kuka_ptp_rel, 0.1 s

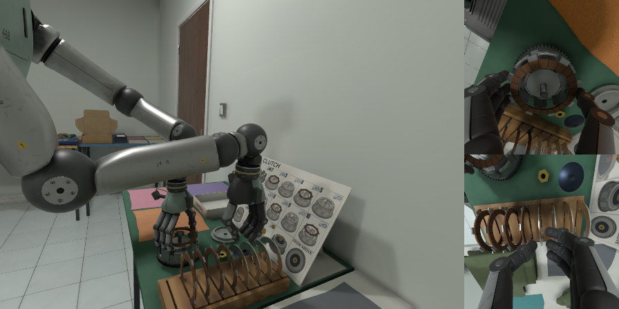R joints 22 -2 -2 83 -2 -105 5, 584 -201 156, -1 0 -100, 100 0 -1, 14, tips 0 -16 145, 23 15 146, 0 15 147, -23 15 147. L joints 58 9 -91 72 -69 -29 0, 478 -9 66, 5 -4 -100, 84 54 2, 105, tips 0 65 146, 23 -59 146, 0 -57 147, -23 -60 147. Torso joints 925. Base. Camera 296 -658 458, 46 86 -19, 89 -46 7

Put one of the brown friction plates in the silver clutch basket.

R: GRIP(13.5)
L: PTP_REL {A1 -0.08, A2 0.18, A3 -0.04, A4 0.31, A5 0.25, A6 -0.20, A7 0.01}
L: GRIP(89.5)
